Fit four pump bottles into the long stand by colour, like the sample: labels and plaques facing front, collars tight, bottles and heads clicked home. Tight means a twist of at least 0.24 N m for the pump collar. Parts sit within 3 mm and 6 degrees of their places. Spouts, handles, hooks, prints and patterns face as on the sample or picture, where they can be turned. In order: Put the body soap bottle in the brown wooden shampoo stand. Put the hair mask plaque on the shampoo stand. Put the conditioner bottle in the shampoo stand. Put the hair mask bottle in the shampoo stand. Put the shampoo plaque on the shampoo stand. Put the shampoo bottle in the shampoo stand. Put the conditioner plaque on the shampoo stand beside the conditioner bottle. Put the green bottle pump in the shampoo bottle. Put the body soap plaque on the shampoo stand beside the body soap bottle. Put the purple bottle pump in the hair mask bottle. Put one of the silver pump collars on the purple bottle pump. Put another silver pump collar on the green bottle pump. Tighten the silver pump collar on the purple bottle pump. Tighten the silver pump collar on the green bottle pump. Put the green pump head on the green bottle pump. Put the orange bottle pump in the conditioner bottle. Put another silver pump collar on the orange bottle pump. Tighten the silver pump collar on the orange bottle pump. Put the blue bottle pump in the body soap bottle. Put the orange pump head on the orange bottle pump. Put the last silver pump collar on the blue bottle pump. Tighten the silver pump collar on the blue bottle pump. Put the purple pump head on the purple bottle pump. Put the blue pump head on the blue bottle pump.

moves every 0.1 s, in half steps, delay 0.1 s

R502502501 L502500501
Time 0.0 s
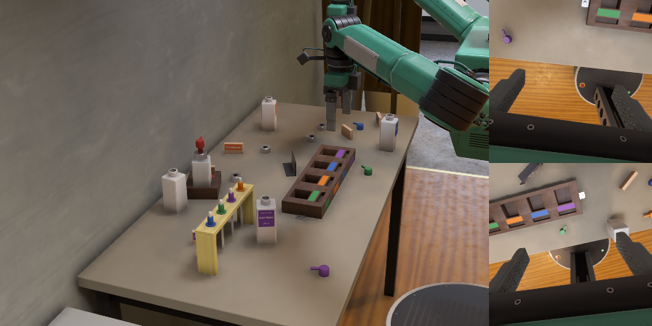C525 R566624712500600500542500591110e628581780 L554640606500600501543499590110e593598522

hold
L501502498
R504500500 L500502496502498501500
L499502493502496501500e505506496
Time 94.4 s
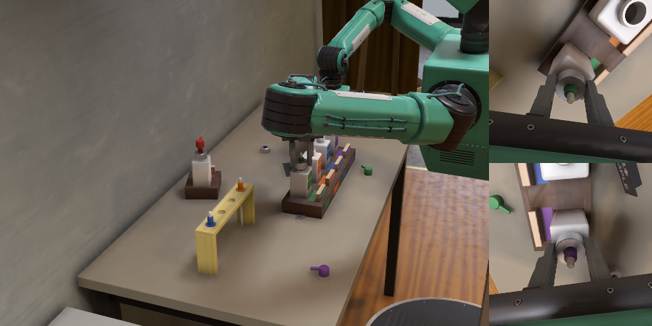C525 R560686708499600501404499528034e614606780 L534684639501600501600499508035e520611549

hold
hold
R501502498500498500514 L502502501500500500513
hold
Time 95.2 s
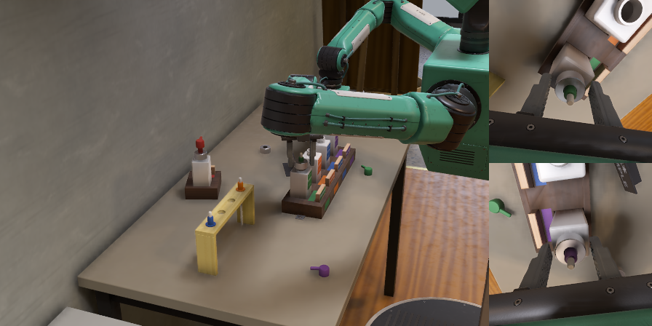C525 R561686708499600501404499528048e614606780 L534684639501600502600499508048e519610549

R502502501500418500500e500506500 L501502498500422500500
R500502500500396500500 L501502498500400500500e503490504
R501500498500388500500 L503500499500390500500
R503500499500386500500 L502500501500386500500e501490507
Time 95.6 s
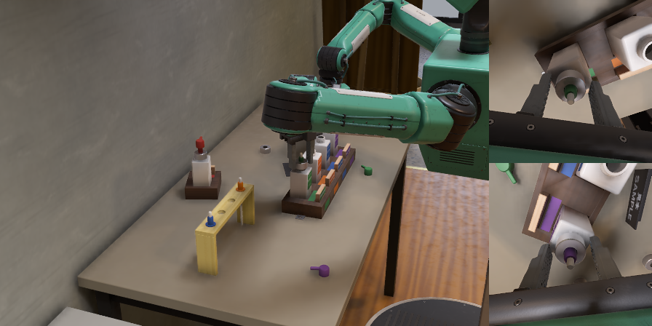C525 R560685708499600500410500457048e614608781 L534684639501600501571499571048e520608549

R502502501500386500500 L502502501500386500500
R503502499500384500500e501508503 L503502499500386500500e503486504
R503502499500386500500 L503502499500388500500
R503502499500386500500 L501500498500386500500e503486504
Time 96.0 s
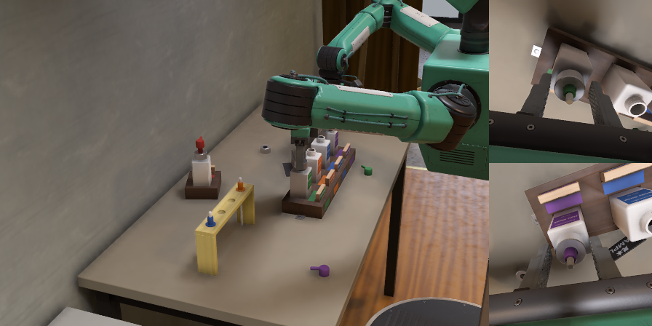C525 R561686708500600500462500408048e614610782 L534684639501600501506499600048e520607550

R500502500499386502500 L500500500502386501500
R501502498499386502500e501508503 L502502501502388501500e503486504
R503502499500386500500 L503502499500388500500
R503500499500386500500 L501500498500388500500
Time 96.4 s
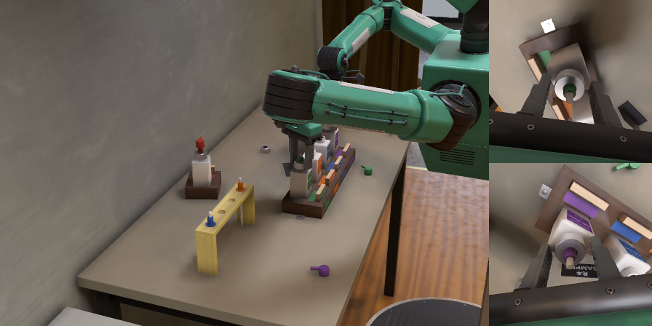C525 R561686708499600500543500410048e614613782 L534684639500600501431500572048e521604551

R502502501500386500500e499508502 L501500498500386500500e504488502
R502502501500388500500 L503502499500388500500
R503500499500386500500 L503502499502386501500e504484505
R501500498500386500500 L502500501502388501500
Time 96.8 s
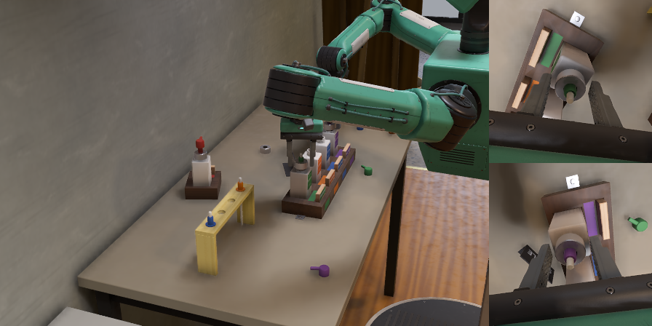C525 R561686708500600500595500470048e614615783 L534684639501600500400501498048e521602551

R501502498500384500500e499504502 L503500499500386500500
R503502499500386500500 L503502499500388500500
R503500499499386502500 L500502500500386500500e504482505
R503502499500386500500 L501500498500386500500
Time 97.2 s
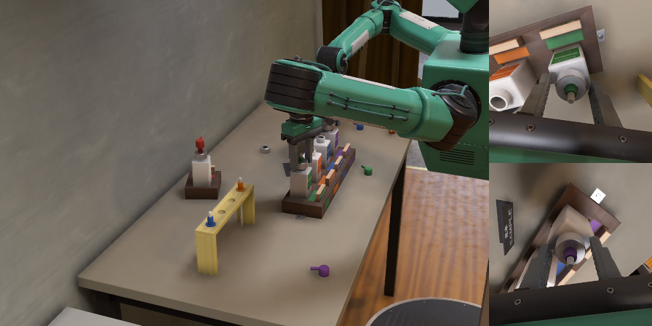C525 R561686708500600500586500551048e614616783 L534684639501600501434501425048e522600552

R502502501500386500500e498504499 L503500499500386500500
R500502500500388500500 L503502499500388500500
R503500499500406500500 L502502501500410500500e503484506
R503502499500430500500 L502500501500434500500
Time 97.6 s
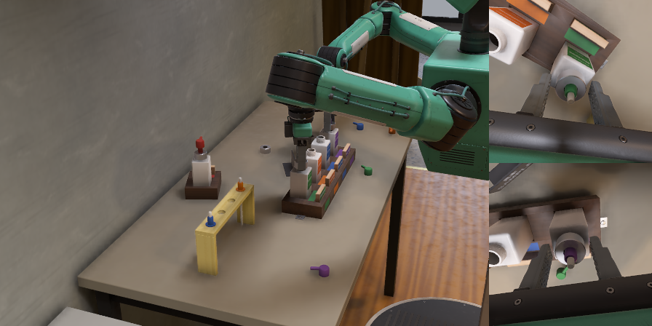C525 R560686708500600500523500597048e614618783 L534684639501600501508501400048e523596553

R503502499500460500500 L501500498500464500500
hold
hold
R500500500500500500477 L502502501500500500477
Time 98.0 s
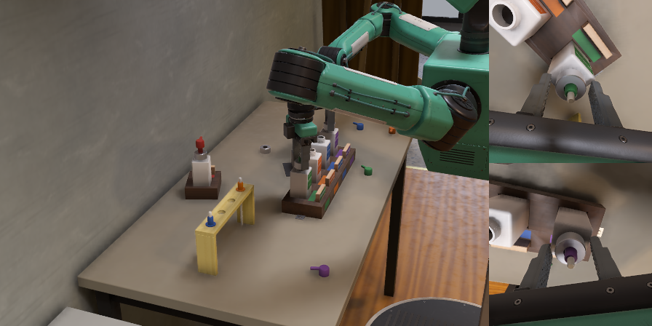C525 R561686708500600500498500600048e614619783 L534684639502600501530500405048e523595553

hold
hold
hold
R503502499500506500500 L502500501499504502500
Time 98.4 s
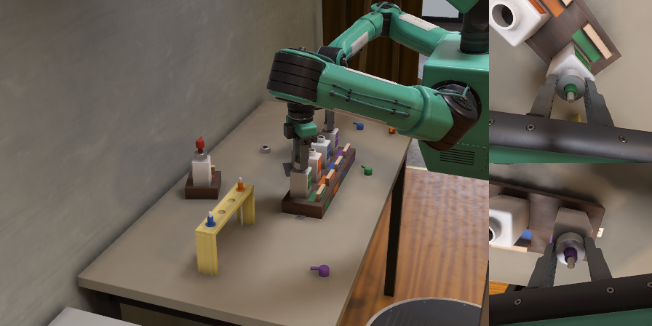C525 R560686708500600500498500600035e614619783 L534684639502600501530500405034e523595553

R503502499502526501500 L502502501501524503500
R503502499500550500500e499490497 L502502501502548501500
R503502499500578500500 L502502501500578500500
R503502499500602500500 L502502501500602500500e495512497
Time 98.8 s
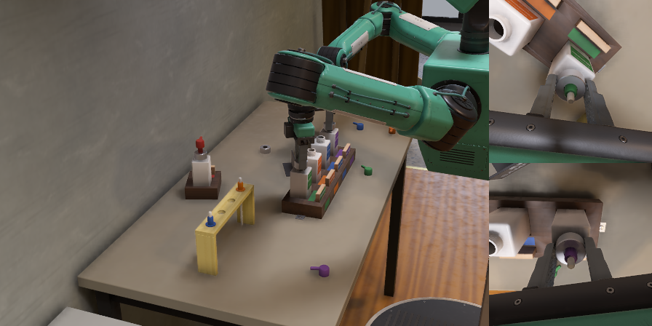C525 R560686708500600500524500597035e614618783 L534684639501600501506500400034e523595553

R503504499500612500500 L502504501500612500500
R503504499500614500500 L502504501500614500500e496514495
R503504499500616500500 L503504499500616500500
R503504499500616500500e501492498 L503504499500614500500e496514495
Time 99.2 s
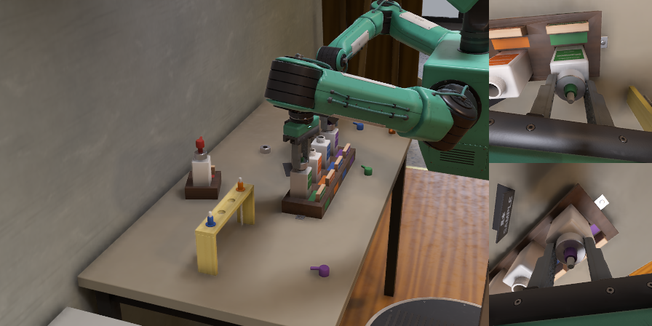C525 R560686708500600500586500550035e614617783 L534684639501600501433501426034e522598552

R503504499500614500500 L502504501500614500500
R503504499500614500500 L502504501500614500500
R503504499500614500500e501492498 L502504501500614500500e496514498
R503504499500616500500 L502504501499616502500
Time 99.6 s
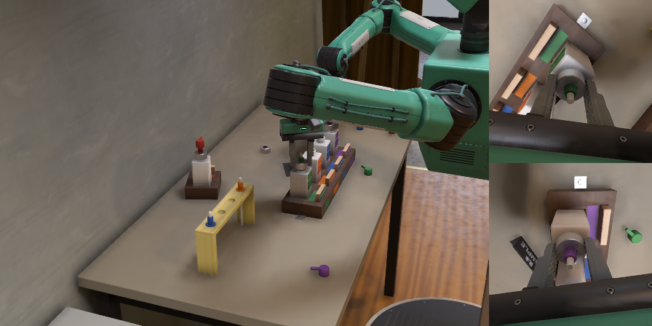C525 R560686708499600500592500460035e614615783 L534685639501600501400501509034e521602551

R503504499500616500500 L500504500499616502500e496510498
R503504499500616500500 L500504500500616500500
R503504499500614500500e499490497 L500504500500614500500e497512496
R503504499500614500500 L500504500500612500500
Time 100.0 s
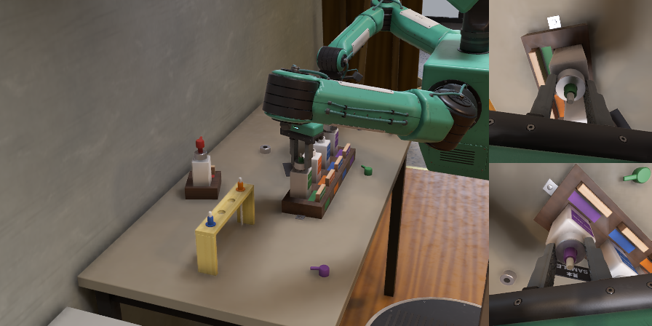C525 R560686708499600500542500409035e614614782 L534685639501600501432500573034e521604551

R503504499500616500500 L500504500500616500500e497510496
R503504499500614500500 L500504500500614500500
R503504499500614500500e499488497 L500504500500614500500e498510499
R503504499500612500500 L500504500500612500500
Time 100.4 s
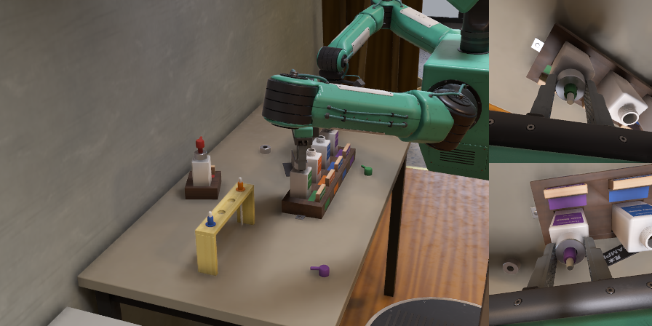C525 R560686708499600500460500408035e614612782 L534685639501600501508499600034e520606550

R503504499500616500500 L502504501500616500500e497510501
R503504499500614500500 L502504501500614500500
R503504499500614500500e499488497 L502504501500614500500e498508499
R503504499500612500500 L502504501500610500500
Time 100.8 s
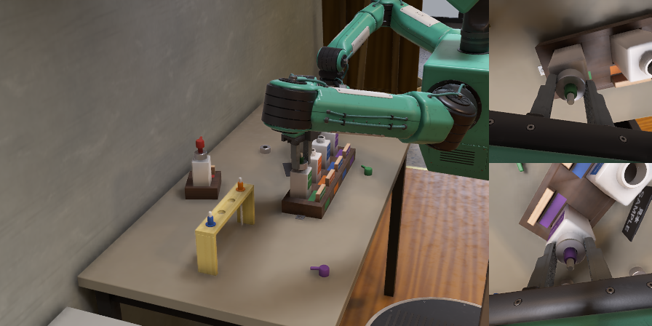C525 R560686708499600501405500467035e614609781 L534685639501600501579499561034e520609549

R503504499499594502500 L502504501500592500500
R503504499499570502500 L501504503500568500500e497504501
R503504499500538500500 L501504503502538501500
hold
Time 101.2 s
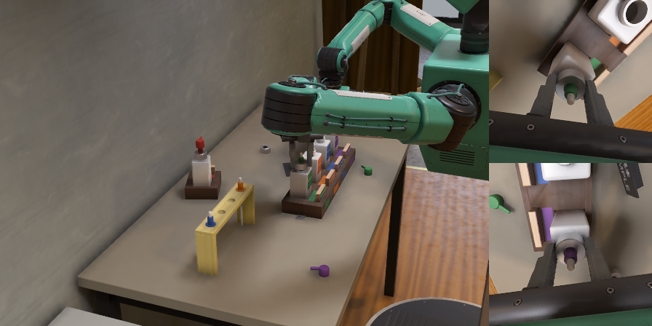C525 R560686708500600501404499527035e614608781 L534685639501600501600499507034e520610549

hold
hold
R503502499500500500513 L502502501500500500514
hold
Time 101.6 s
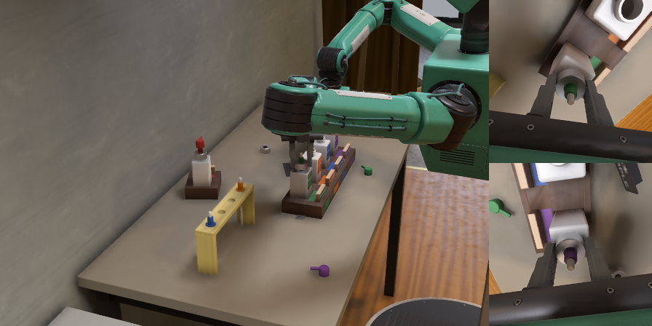C525 R560686708500600501404500529035e613607781 L534685639501600501600499504038e520610549

hold
R501500498499494502500 L503500499502496501500
R500500500499474502500 L503500499502476501500
R502500501500448500500e500500500 L502502501500452500500
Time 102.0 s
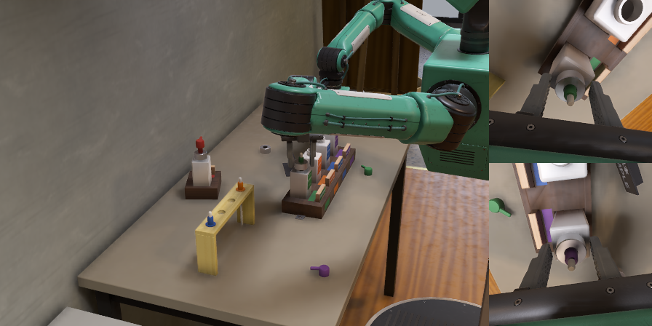C525 R561686708499600500403499526048e614608781 L534685639501600501600499507048e520610549

R502500501500420500500 L502502501500422500500
R501500498500398500500 L501502498500398500500e503488504
R501502498502388501500 L501500498500388500500
R503502499502386501500e499508502 L503500499500388500500
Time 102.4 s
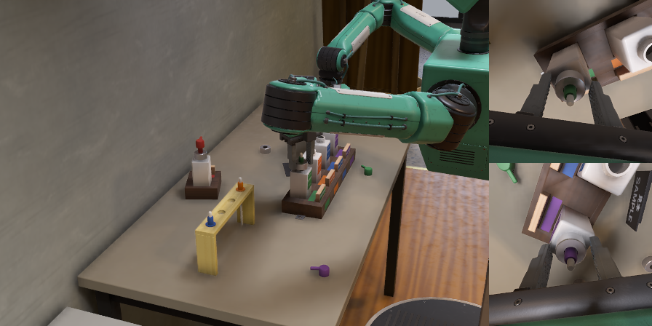C525 R560686708499600500410500456048e614610781 L534685639501600501571498571048e520608549

R503502499500386500500 L503500499500386500500
R503502499500386500500 L503502499500386500500e502488505
R500502500500386500500 L500502500500386500500
R502500501500386500500e501506503 L500502500500388500500e503486504
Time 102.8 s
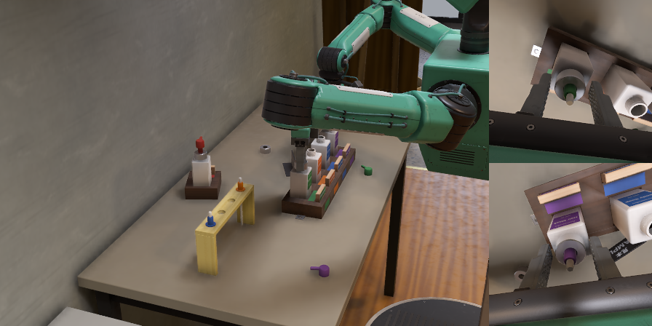C525 R561686708499600500463500407048e614611782 L534685639501600501506499600048e520607550

R501500498500386500500 L503500499500386500500
R503502499500386500500 L503500499502386501500
R503502499500384500500e501508503 L503502499502386501500e503488504
R502502501500386500500 L501502498500388500500
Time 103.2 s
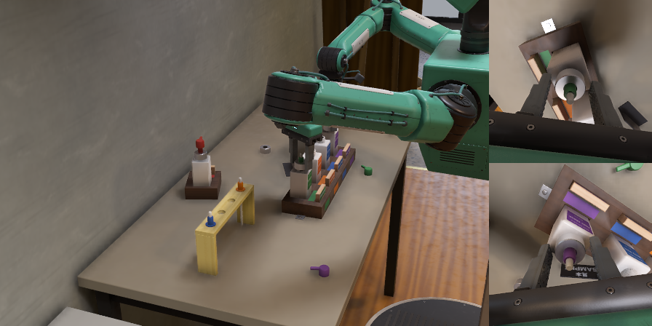C525 R561686708500600500553500415048e614614782 L534685639501600501424500564048e521604551

R503500499500386500500 L501500498500386500500e503484506
R503502499500386500500 L503502499500386500500
R501502498500386500500e502506501 L502500501500386500500e502486505
R502502501500384500500 L502500501500386500500
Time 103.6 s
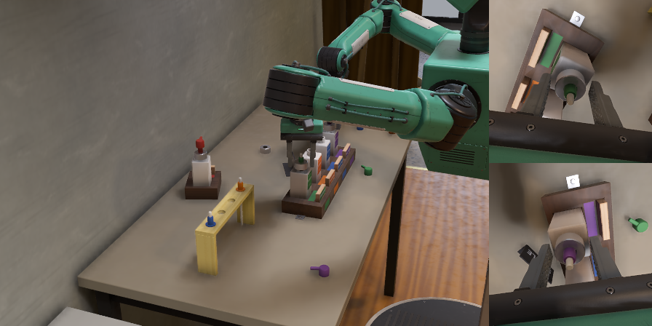C525 R561686708500600500596500472048e614615783 L534685639501600500400501498048e521602551

R502500501500384500500e500504500 L501500498500386500500e504486505
R503502499500386500500 L503502499502386501500
R501500498500386500500 L502502501502386501500e504484505
R501502498500386500500 L501502498500386500500
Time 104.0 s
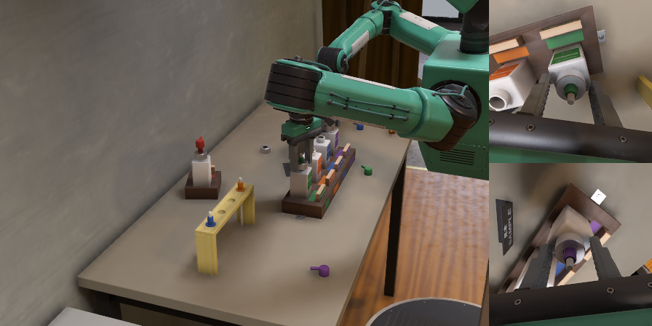C525 R561686708500600500585500552048e614617783 L534685639501600501435501424048e522599552

R502502501500386500500e500504500 L501500498500386500500e505482507
R503502499500390500500 L503502499500390500500
R503500499500406500500 L502500501500408500500
R503502499500430500500 L503502499500434500500
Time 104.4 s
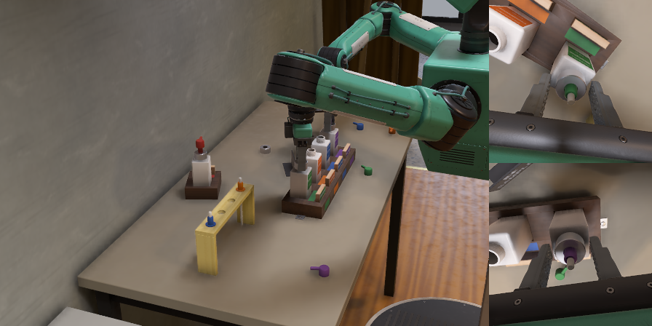C525 R561686708500600500521500598048e614618783 L534685639501600501509501400048e523596553

R500502500500462500500 L503502499500464500500
R501500498500486500500
hold
R503500499500500500477 L500500500500502500477
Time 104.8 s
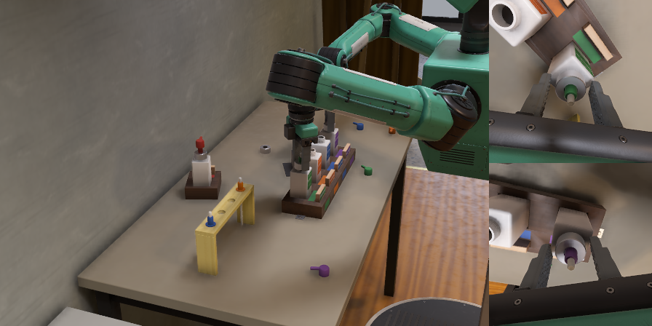C525 R561686708500600500497500600048e614619783 L534685639501600501531500405048e523596553

R502502501
L501500498500500500500
L503502499e503492504
Re499492497 Le502492505
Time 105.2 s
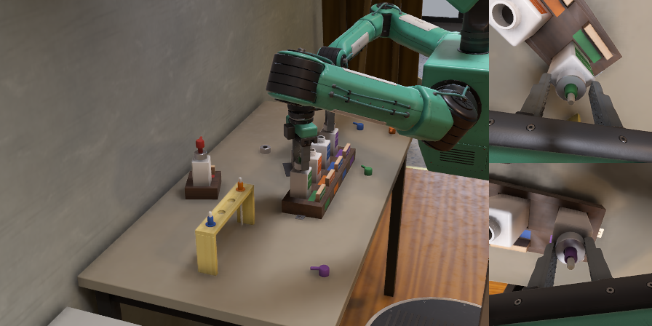C525 R561686708500600500497500600035e614620783 L534685639501600501531500405048e523596553

hold
hold
hold
R503502499502504501500 L500500500500504500500
R503502499502524501500 L500500500500522500500
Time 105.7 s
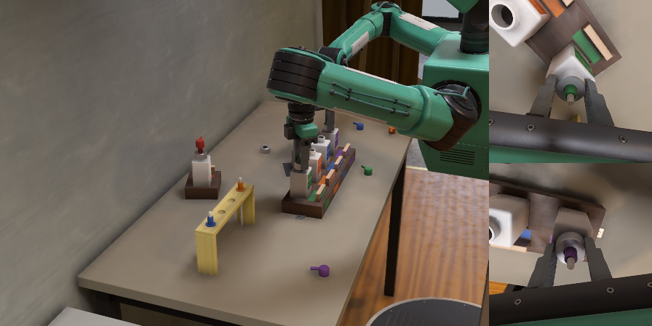C525 R561686708500600500497500600035e614618783 L534685639501600501531500405035e523595554

R502502501500548500500 L500502500500548500500
R502504501500578500500 L500502500500578500500
R503504499500602500500e499492497 L500502500500600500500e495514497
R502504501500612500500 L500502500499612502500
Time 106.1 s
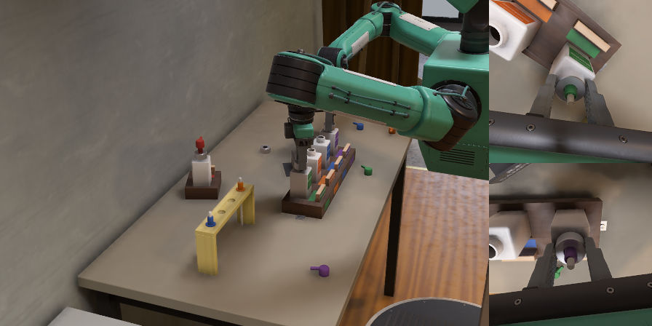C525 R561686708500600500538500592035e614618783 L534685639502600501490501401035e522597553

R502504501500616500500 L500504500499616502500e495514497
R502504501500616500500 L500504500500616500500
R502506501500614500500 L500504500500614500500e496512498
R502506501500614500500 L502504501499616502500
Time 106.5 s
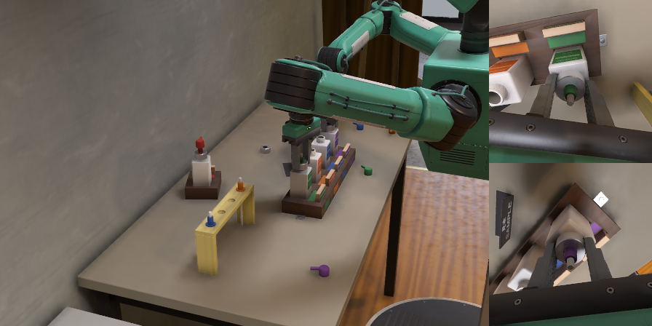C525 R560686708500600500590501543035e614617783 L534685639501600501426501432035e522600552

R502506501500614500500e499490497 L502504501499614502500
R502506501500614500500 L502504501500614500500
R502506501500614500500 L502504501500616500500e497512496
R502506501500616500500 L502504501500616500500
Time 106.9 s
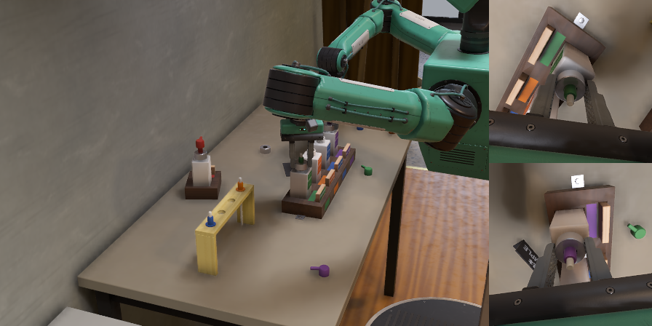C525 R560686708499600500588501453035e614615783 L534685639501600500402501518035e521603551

R503504499500618500500e499490497 L502504501500616500500e496510498
R503504499500620500500 L502504501500616500500
R503504499500620500500 L502504501500616500500e497510501
R503504499500618500500 L502504501500616500500
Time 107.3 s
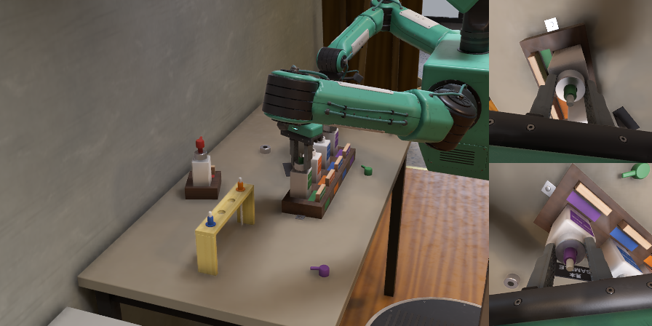C525 R560687708499600500525500403035e614613782 L534685639501600501447500585035e520605550

R503502499500620500500e499488497 L502504501500616500500e498510499
R500502500500618500500 L502504501500614500500
R500502500500616500500 L502504501500614500500e497508501
R502502501500620500500 L502504501500616500500
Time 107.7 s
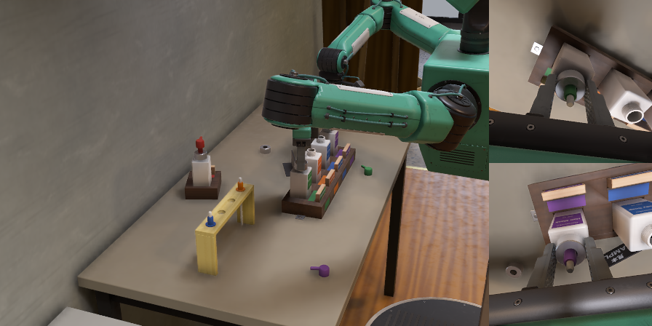C525 R560687708499600500445500416036e613612782 L534685639501600501528499596035e520608550

R503502499500612500500 L502504501500614500500
R502502501500596500500e499488497 L502504501500614500500e498510499
R502502501500572500500 L503504499500612500500
R503502499500540500500 L503504499500592500500
